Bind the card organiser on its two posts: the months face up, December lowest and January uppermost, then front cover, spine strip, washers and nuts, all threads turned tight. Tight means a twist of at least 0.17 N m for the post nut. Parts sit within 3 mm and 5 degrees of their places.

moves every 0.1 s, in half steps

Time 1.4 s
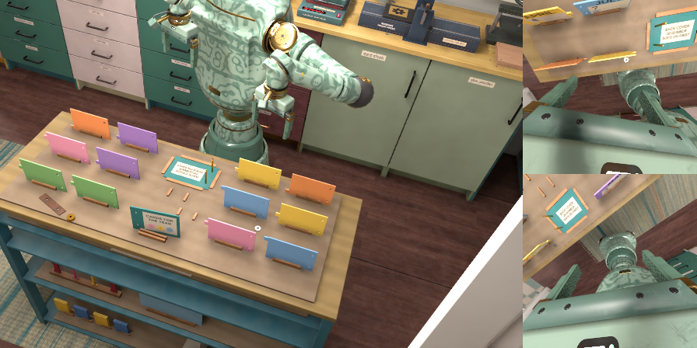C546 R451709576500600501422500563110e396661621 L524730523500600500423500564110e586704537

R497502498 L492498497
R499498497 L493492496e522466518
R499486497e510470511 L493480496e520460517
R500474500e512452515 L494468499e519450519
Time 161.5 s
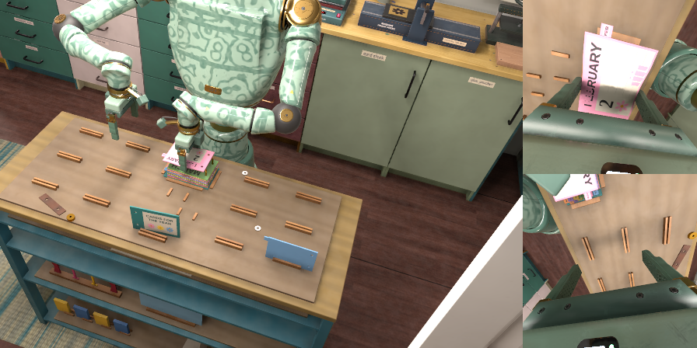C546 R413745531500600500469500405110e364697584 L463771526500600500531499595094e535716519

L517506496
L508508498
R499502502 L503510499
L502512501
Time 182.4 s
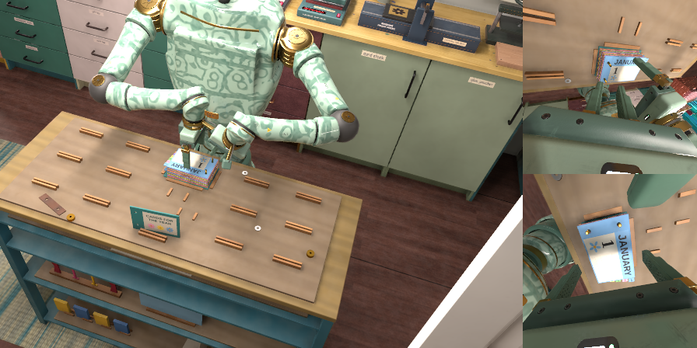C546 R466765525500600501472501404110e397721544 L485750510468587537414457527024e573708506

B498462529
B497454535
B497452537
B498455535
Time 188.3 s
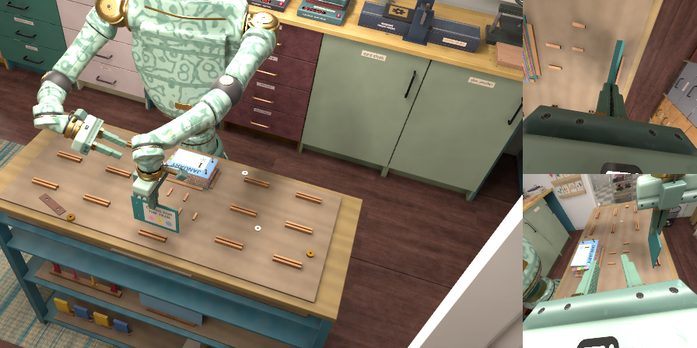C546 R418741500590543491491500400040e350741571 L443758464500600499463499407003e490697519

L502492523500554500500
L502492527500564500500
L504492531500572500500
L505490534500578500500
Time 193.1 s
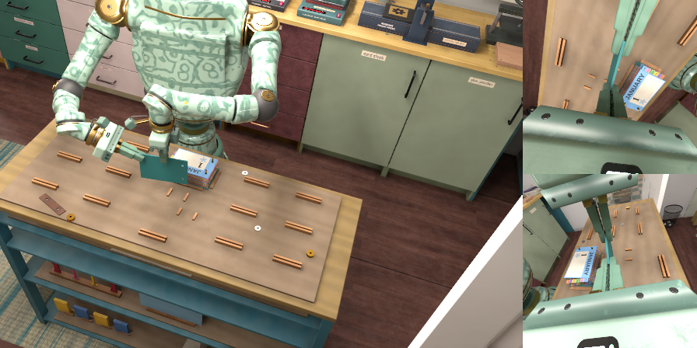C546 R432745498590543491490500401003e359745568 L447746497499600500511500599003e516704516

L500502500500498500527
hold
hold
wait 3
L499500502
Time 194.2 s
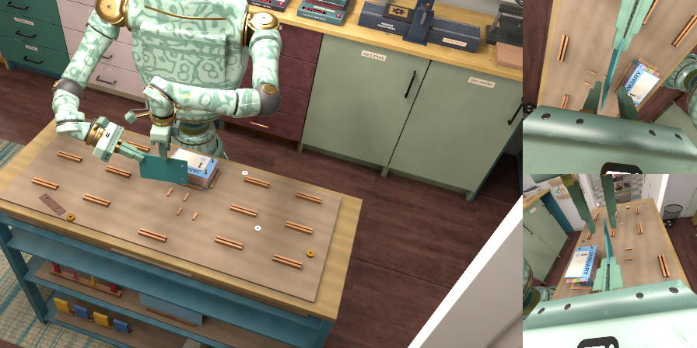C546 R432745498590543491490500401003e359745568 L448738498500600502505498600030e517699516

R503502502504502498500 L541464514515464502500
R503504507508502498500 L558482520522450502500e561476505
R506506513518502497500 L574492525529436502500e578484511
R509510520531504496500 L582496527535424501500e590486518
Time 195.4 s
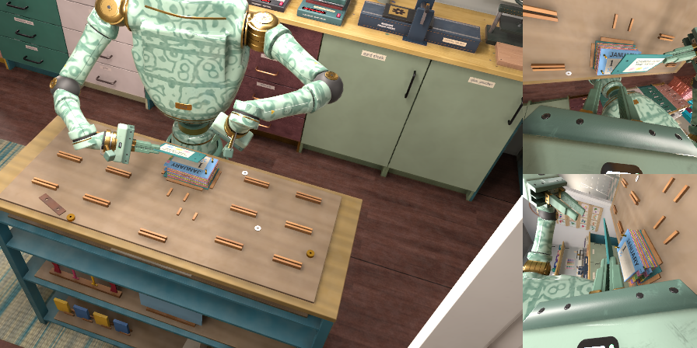C546 R441752515596525512484586452003e355746573 L486739509468587537414457528030e563695531

R517518534561510489500 L500558500
R515520528555510492500 L499550502
R513526525545508493500 L499534502
R509532520532504494500 L500520500
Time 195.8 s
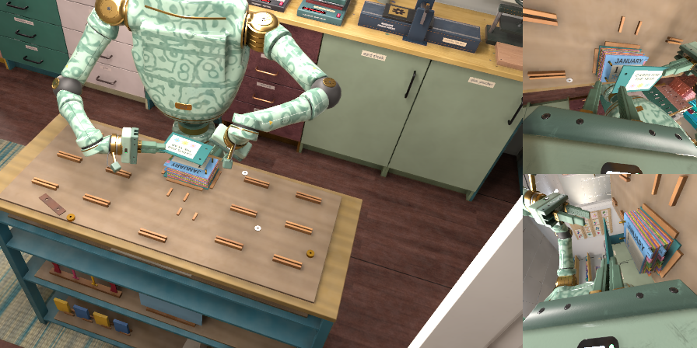C546 R444757522599512513489599496003e355749578 L486749509468587537414457528030e562701532

R504534512519502496500
R503530507508502498500
R503524502
R502518501500500500500
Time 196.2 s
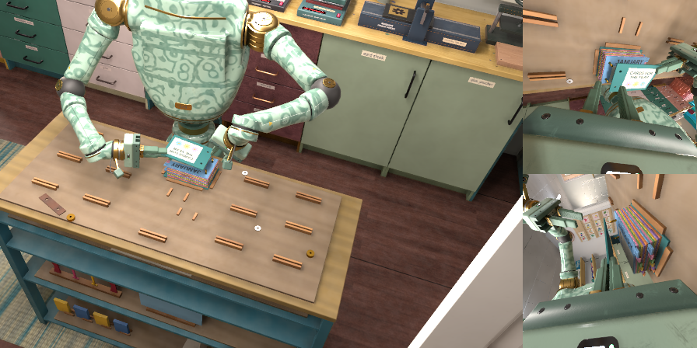C546 R445763523599510512490599503003e356751580 L486750509468587537414457528030e562701532

hold
hold
hold
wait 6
R504504498
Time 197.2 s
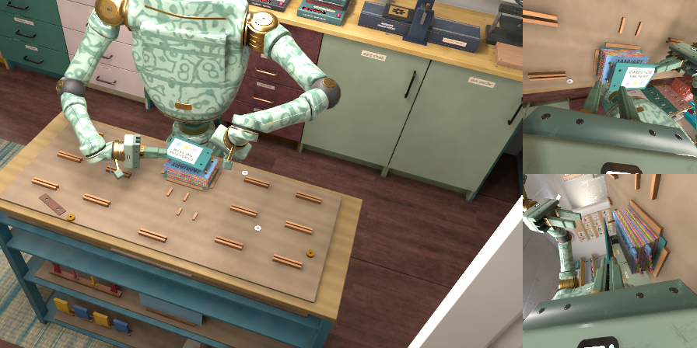C546 R445764523599510512490599503003e357751580 L486750509468587537414457528030e562701532

R510506495501500498500
R517506492
R518506490501502498500
R514506492
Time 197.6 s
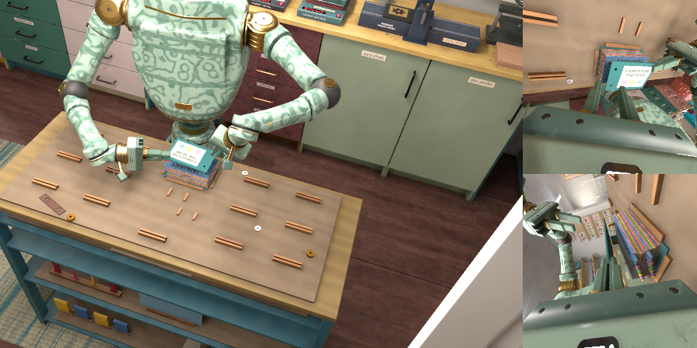C546 R448765521599509512491600504003e360752578 L486750509468587537414457528030e562701532

R507508497
R503510499
R500512500
R499512502
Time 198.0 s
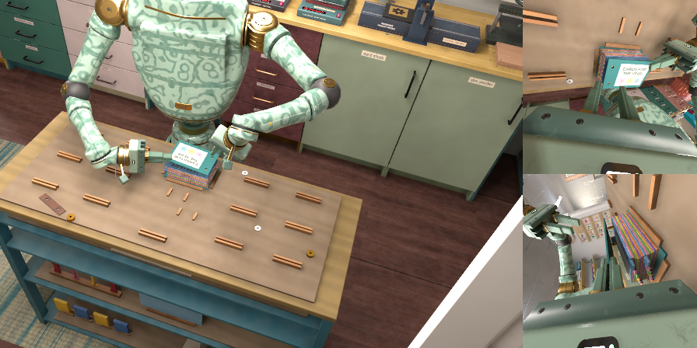C546 R449766521599509512491600504003e361753578 L486750509468587537414457528030e562701532

R499512502
hold
R500504500
hold
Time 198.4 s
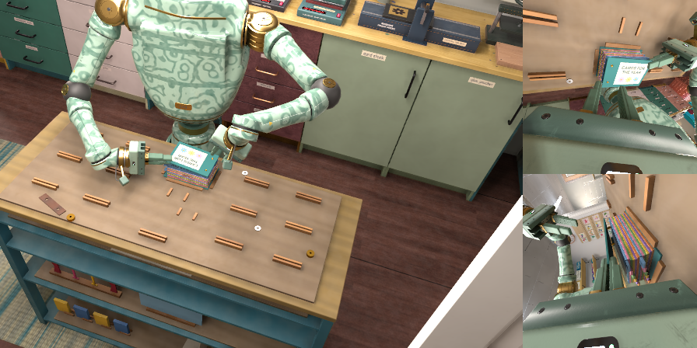C546 R449768521599508512491600504003e362753578 L486750509468587537414457528030e562701532

hold
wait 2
R500500500502500504500
R502500501503502507500
R502502501502502508500
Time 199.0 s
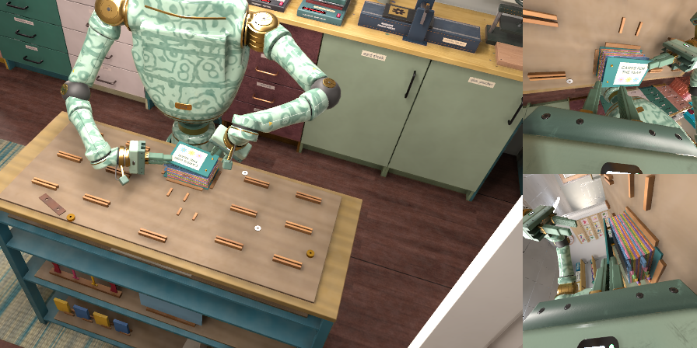C546 R449768521599510512489599505003e361753578 L486750509468587537414457528030e562701532

R500500500502500508500
R501498498503500507529
R500500500502500504500
hold
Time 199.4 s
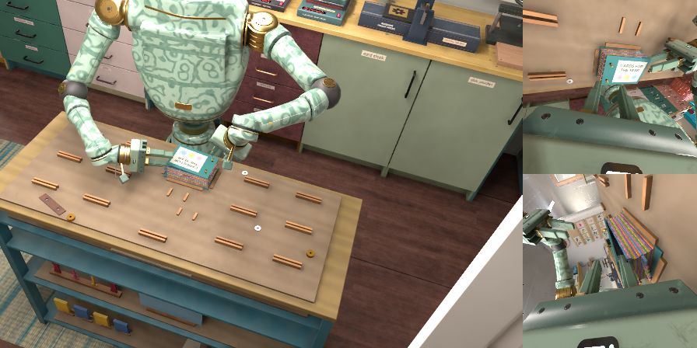C546 R449767521598516511484598507032e359751577 L486750509468587537414457528030e562701532

hold
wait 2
R496500500
R487500499
R478498498
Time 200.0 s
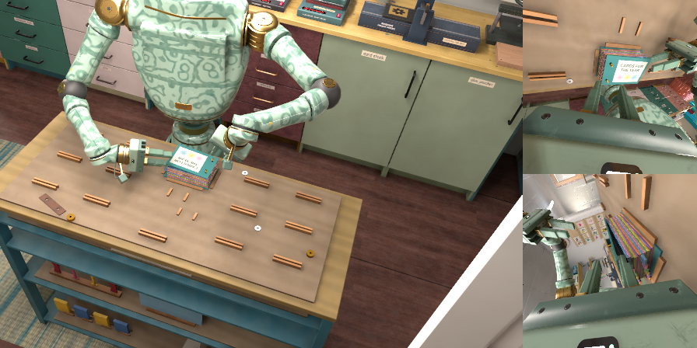C546 R448767521598516511484598507032e359751577 L486750509468587537414457528030e562701532

R471496498
R469494497
R473484497
R482472498
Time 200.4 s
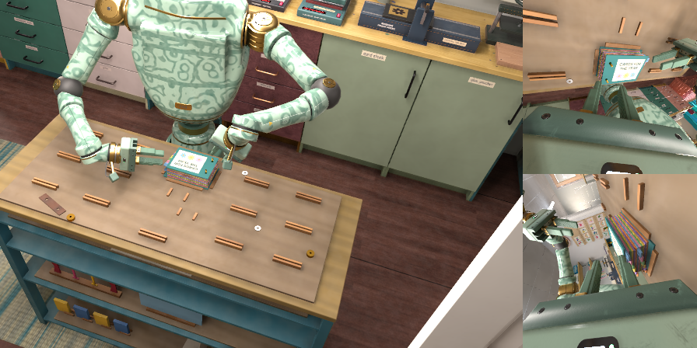C546 R441765520598516511484598507032e355749578 L486750509468587537414457528030e562701532

R493462500
R497458501
R500470500
R500486500
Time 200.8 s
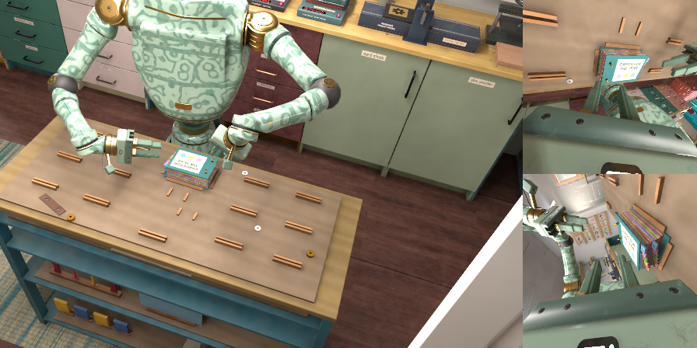C546 R440757520598516511483598507032e352746577 L486750509468587537414457528030e562701532

hold
hold
hold
B501504501
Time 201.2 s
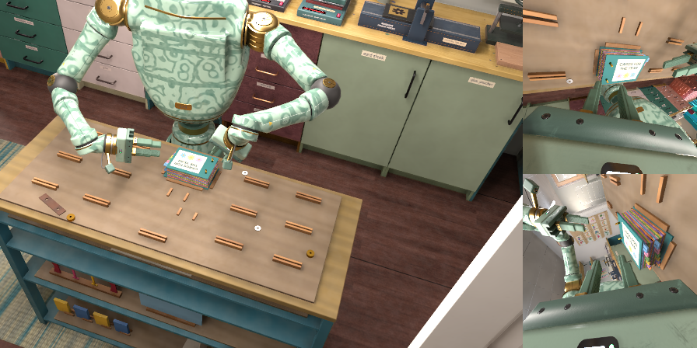C546 R440756520598516511484598507032e352746577 L486750509468587537414457528030e562701532

B503514504
B505527508
B507539511
L507504500 B508549514
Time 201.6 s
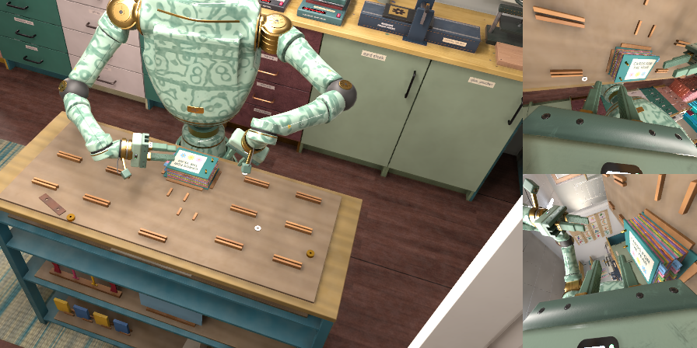C546 R456756515598515514484598506032e363746571 L501750506468587536413457526030e574701531

B509554516
R502500501 B509553515
B509547514
B507538511
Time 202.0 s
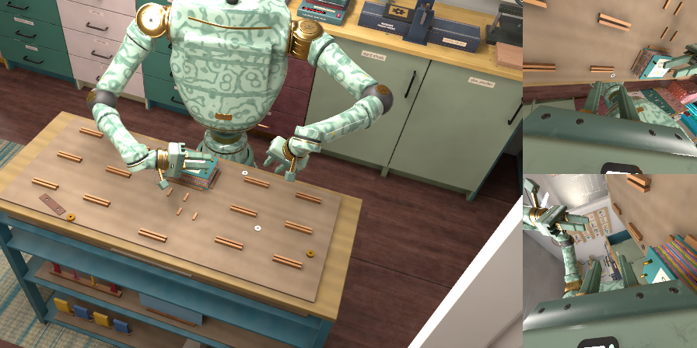C546 R480756509597516518483598506032e387746560 L526750501466587535413457522030e600701530

B505527508
B502513504
hold
hold
